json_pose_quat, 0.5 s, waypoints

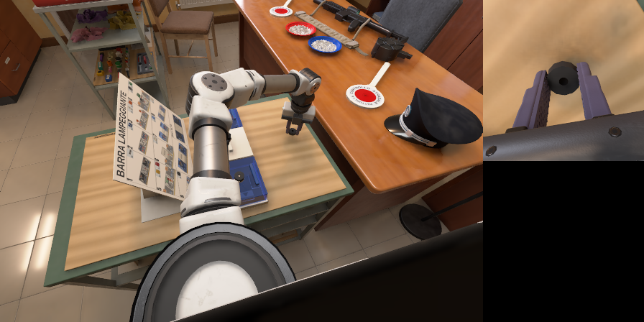R 733 -364 52, 0 0 -100, -49 -87 0, 29. Base. Camera 239 -19 668, 54 -15 -83, -26 -97 0
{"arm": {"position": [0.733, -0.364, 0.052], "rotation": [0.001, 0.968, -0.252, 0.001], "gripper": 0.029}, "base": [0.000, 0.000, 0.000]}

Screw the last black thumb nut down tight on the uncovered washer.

{"arm": {"position": [0.766, -0.299, 0.149], "rotation": [0.000, 0.999, 0.043, 0.000], "gripper": 0.000}}
